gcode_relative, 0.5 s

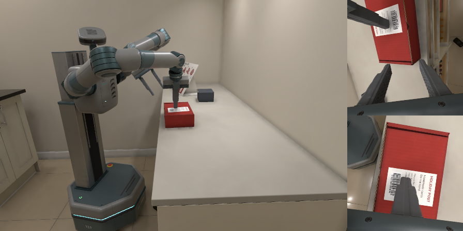R 596 -124 952, -8 28 -96, 95 30 0, 0. L 474 -52 1018, 51 15 -85, -81 -25 -53, 61. Base. Camera 829 -1157 1274, -22 92 -34, 97 22 -2

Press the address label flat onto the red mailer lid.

T1 G91 G1 X-20.8 Y-6.6 Z-16.2
T2 G91 G1 X-8.5 Y28.4 Z13.6 A-1.2 B4.0 C0.2 S70.4
